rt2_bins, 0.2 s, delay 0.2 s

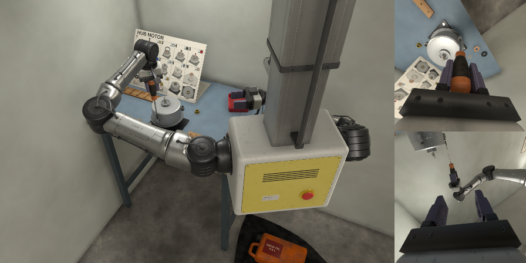R 452 60 1008, -2 100 0, -100 -2 0, 56. L 503 402 1074, 0 0 -100, -15 99 0, 29. Base. Camera -666 279 1922, 72 -3 -69, -9 -100 -4

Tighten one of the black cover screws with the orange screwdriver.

0 128 128 128 128 128 128 104 128 128 128 127 127 209 189 128 128 128
